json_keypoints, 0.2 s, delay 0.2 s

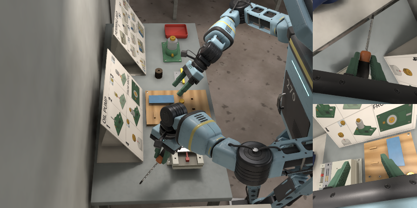R 497 -215 155, 64 30 -70, 14 -95 -28, 75. L 588 121 134, 18 20 -96, 71 -70 -1, 26. Base. Camera 667 791 1193, -5 -66 -75, -100 5 3
{"right": {"points": [419.8, -251.4, 239.3, 490.6, -170.0, 168.4, 503.5, -260.0, 141.5]}, "left": {"points": [566.4, 96.9, 249.7, 604.7, 104.2, 133.9, 571.7, 136.8, 134.3]}, "base": [0.0, 0.0, 0.000]}

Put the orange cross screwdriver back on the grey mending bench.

{"right": {"points": [416.2, -283.6, 158.5, 510.7, -231.0, 88.1, 513.3, -325.7, 84.7]}, "left": {"points": [607.3, 126.5, 171.1, 661.6, 132.8, 63.8, 655.7, 151.9, 63.8]}, "base": [0.0, -0.1, 0.000]}
